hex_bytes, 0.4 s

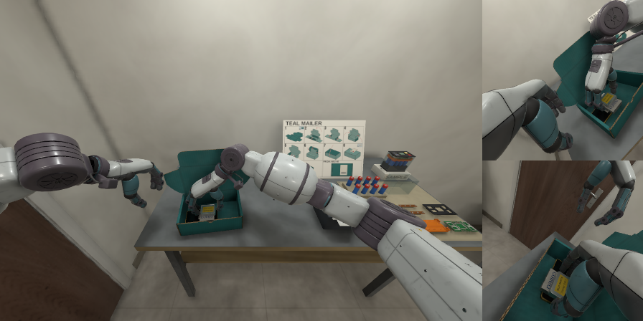R -134 511 413, -2 100 0, -99 -2 -12, 64, tips 21 12 153, 30 97 155, 6 96 155. L -296 382 369, 2 100 8, -22 8 -97, 50, tips 21 -23 153, 30 -93 155, 6 -93 155. Base. Head 0 34. Camera 558, 0 57 82, 100 0 0

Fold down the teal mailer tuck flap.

82680C68E80080080074D7FE84080080080080080080080080080080080080080094F800800800800800800800800800800800800800800
